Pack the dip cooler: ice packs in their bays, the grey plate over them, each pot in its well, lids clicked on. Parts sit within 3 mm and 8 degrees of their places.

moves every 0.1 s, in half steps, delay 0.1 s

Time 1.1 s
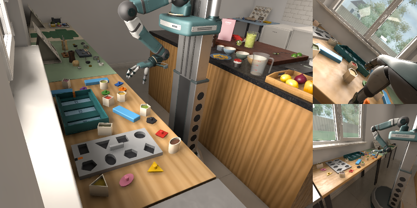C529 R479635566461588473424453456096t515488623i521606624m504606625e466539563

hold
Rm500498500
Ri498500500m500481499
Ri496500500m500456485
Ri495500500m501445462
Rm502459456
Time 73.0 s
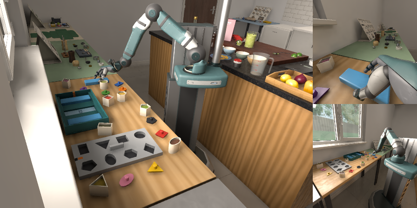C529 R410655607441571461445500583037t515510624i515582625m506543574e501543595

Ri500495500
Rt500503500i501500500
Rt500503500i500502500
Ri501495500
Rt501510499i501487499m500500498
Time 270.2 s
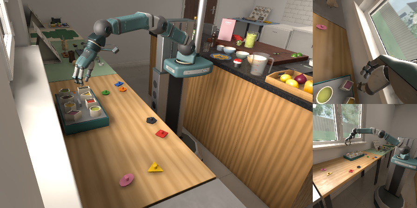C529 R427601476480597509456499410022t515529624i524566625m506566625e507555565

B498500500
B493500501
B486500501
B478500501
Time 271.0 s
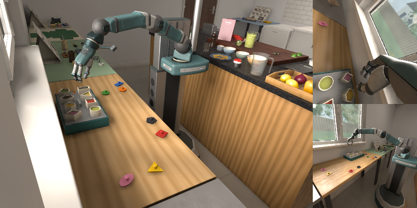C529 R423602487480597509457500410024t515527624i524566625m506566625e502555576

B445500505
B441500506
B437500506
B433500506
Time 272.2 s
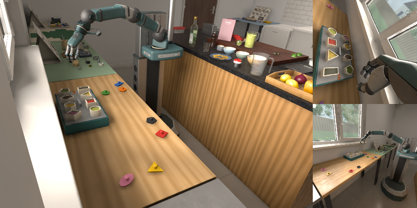C529 R393602555479597508462499407024t515527624i524566625m506566625e467555648

B438500504
B443500505
B448500505
B453500505
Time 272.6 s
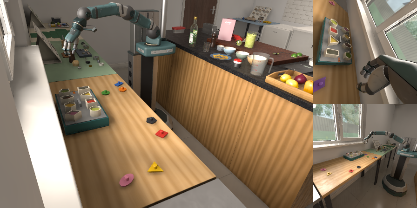C529 R382602577479597508463499407024t515527624i524566625m506566625e455555671

B459500504
B466500503
B473500503
B481500502
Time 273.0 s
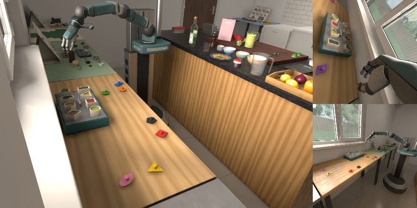C529 R375601592479597507464499407024t515527624i524566625m506566625e446555686

B488500501
hold
hold
hold
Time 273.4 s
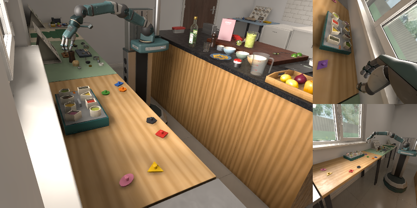C529 R372602596479597507465499406024t515527624i524566625m506566625e444555691

hold
hold
hold
R502502499
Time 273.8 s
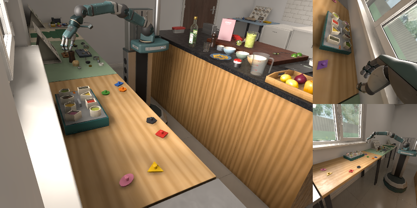C529 R373602596479597507465499406024t515527624i524566625m506566625e444555691

R510518493499502498500
R518536484498504494500
R529560473498504491500
R539580465497506490500
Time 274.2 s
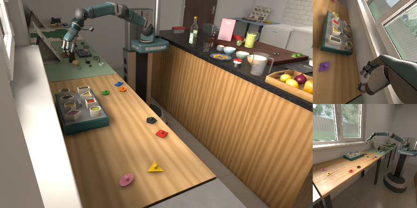C529 R375607594482598507463500407024t515527624i524566625m506566625e444556690

R544590462494508489500
R544590462494508489500
R545592460496508488500
R545592460493510488500
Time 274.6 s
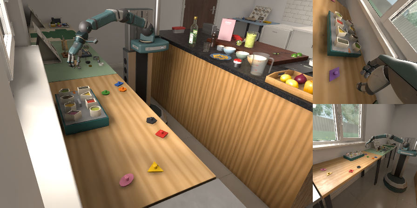C529 R384626585490599505458500409024t515527624i524566625m506566625e446562685

R544592462493510488500
R539586465494508489500
R531570474495506494500
R521548484496504495500
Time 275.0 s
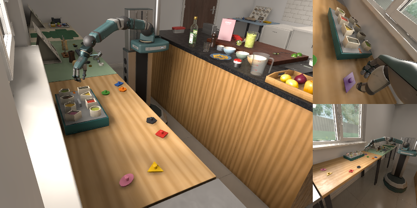C529 R393645577499600501452500412024t515527624i524566625m506566625e447573680

R510524493
hold
hold
hold
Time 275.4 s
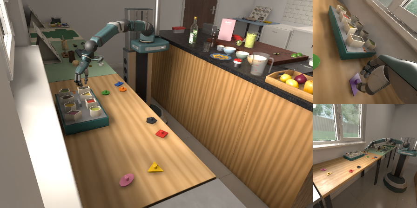C529 R395650576500600500451500413024t515527624i524566625m506566625e448578678

hold
hold
R500512500
R498524501t500505500i500496500m500495500
R498530501
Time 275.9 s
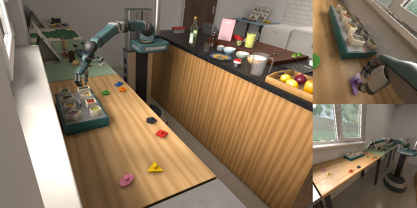C529 R395652576500600500451500413024t515528624i524566625m506566625e448578678

R500526500i500496500m500495500
R500516500t500504500i500496500m500495500
R500506500t500504500i500496500m500495500
Rt500504500i500496500m500495500
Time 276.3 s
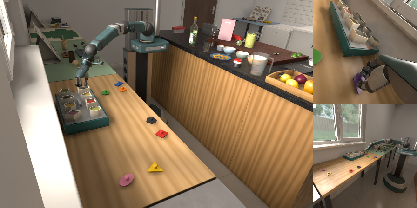C529 R395656576500600500451500413012t515533624i524561625m506560626e448581678

Rt500499500i500496500m500499500
Rt500502499i500499500m500498499
Rt500506498i499499499m500497498
Rt501510497i499498499m500496498
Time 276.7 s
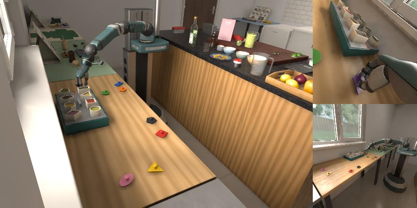C529 R395656576500600500451500413010t515533624i524558625m507558626e448581678

R500496500
R498480504
R496458511t500507498
R489432526500504500500
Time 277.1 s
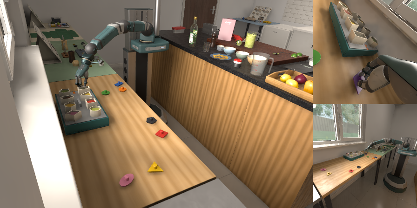C529 R395653577500600500451500413008t516535624i524559625m507558625e448580678

R482416539500506500500
R478408550500506500500
R477408553502506499500
R477408555502508499500
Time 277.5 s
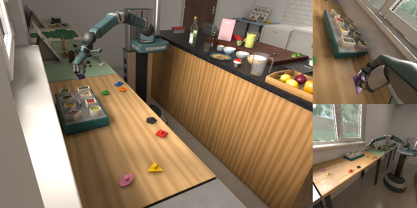C529 R391636585500600499447499415009t516535624i524559625m507558625e448563684

R475410557502508499500
R475410557500508500500
R474410555500508500500
R474410555502506499500
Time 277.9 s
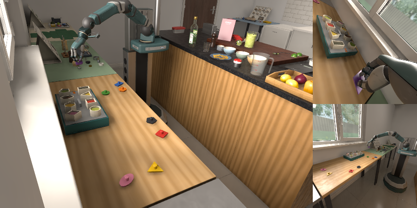C529 R386616597500600499442499418009t516535624i524559625m507558625e449547693

R476416554503506500500
R482436542502506499500
R486456528
R492476513500502500500
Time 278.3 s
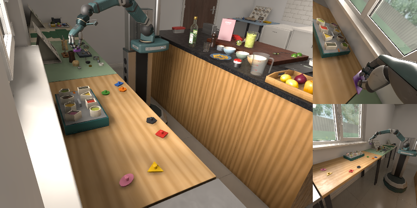C529 R382601607500600500438500421009t516535624i524559625m507558625e451538701

hold
hold
hold
B501500500
B504500500
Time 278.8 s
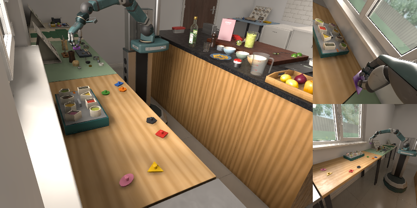C529 R381599608500600500438500422009t516535624i524559625m507558625e451537702

R500500500 B509500499
B513500499
B518500498
B523500498
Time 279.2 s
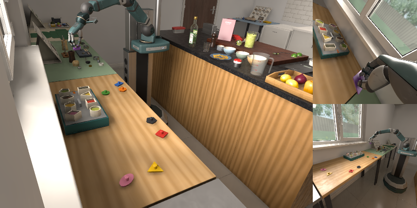C529 R383599605500600500438500422009t516535624i524559625m507558625e452537700

B528500498
B531500497
B536500497
B540500496
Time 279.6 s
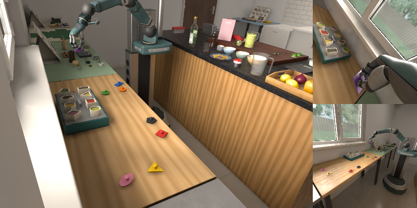C529 R388599596500600500438500422009t516535624i524559625m507558625e458537690

B544500496
B547500496
B551500496
B555500495
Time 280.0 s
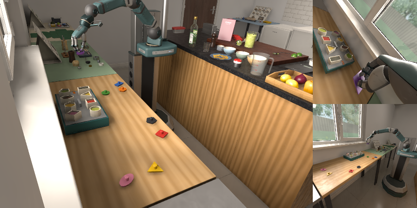C529 R395599581500600500437500423009t516535624i524559625m507558625e466537674

B558500495
B561500495
B564499494
B566499494
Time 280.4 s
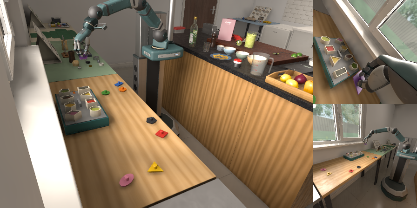C529 R405599561500600500436500423009t516535624i524559625m507558625e478537653

B568500496
B570500497
B572500494
B573499493
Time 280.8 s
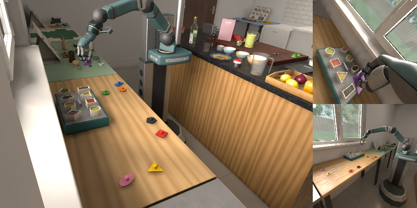C529 R417599537500600500435500424009t516535624i524559625m507558625e491537628

B574499493
B575499495
B576500496
B577500495
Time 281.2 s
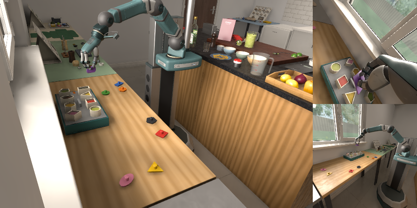C529 R428599511500600500433500426009t516535624i524559625m507558625e504537600

B577500494
B576499493
B575499493
B574499495
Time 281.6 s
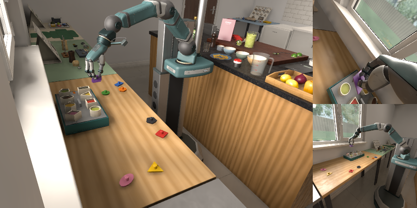C529 R440599483500600500432500427009t516535624i524559625m507558625e518537571

B573500496
B572500495
B571500494
B569499494
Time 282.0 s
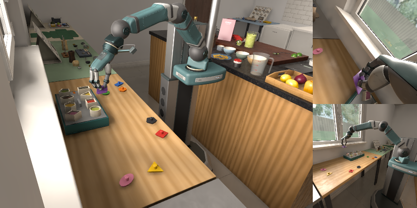C529 R452599456500600500431500428009t516535624i524559625m507558625e530537543

B566500495
B563500496
B560500495
B558500494
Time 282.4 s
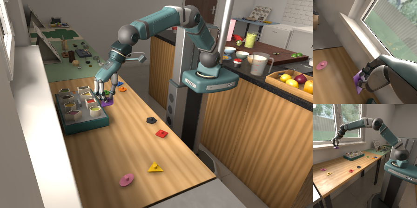C529 R461599432500600500430500429009t516535624i524559625m507558625e541537518

Rt499506499i500496499 B554500496
B551500496
B547500496
B544500496
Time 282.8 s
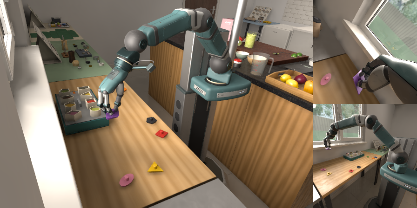C529 R469599412500600500429500430009t515534624i524558625m507558625e550537496

B540500496
B535500497
Rt501508498i499498499 B531500497
B527500497
